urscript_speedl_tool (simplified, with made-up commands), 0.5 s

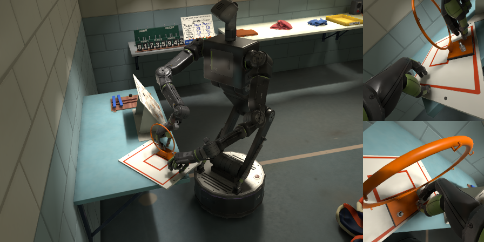R -149 963 1389, 0 100 0, -99 0 12, 14, tips 15 32 125, 24 61 125, 6 61 125, -10 42 60, -22 39 55. L -83 985 1199, -41 91 4, 91 41 -9, 29, tips 15 -25 124, 24 -69 125, 6 -70 125, -10 -40 66, -22 -39 59. Base. Camera 1724, -3 51 86, 100 6 0

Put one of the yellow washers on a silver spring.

right: speedl(in_tool([-0.109, 0.011, -0.088, -0.01, 0.05, -0.04]), a=5)
right: rq_move(217)
right: set_thumb([0.000, 0.000, 0.000])
right: set_index([0.000, 0.002, 0.000])
right: set_middle([0.000, 0.000, 0.000])
right: set_ring([0.000, -0.001, 0.007])
right: set_little([-0.001, 0.001, 0.004])
left: speedl(in_tool([0.000, 0.000, 0.000, 0.00, 0.00, 0.00]), a=5)
left: rq_move(137)
left: set_thumb([0.000, 0.000, 0.000])
left: set_index([0.000, 0.000, 0.000])
left: set_middle([0.000, 0.000, 0.000])
left: set_ring([0.000, 0.000, 0.000])
left: set_little([0.000, 0.000, 0.000])
set_base([0.000, 0.000, 0.000])
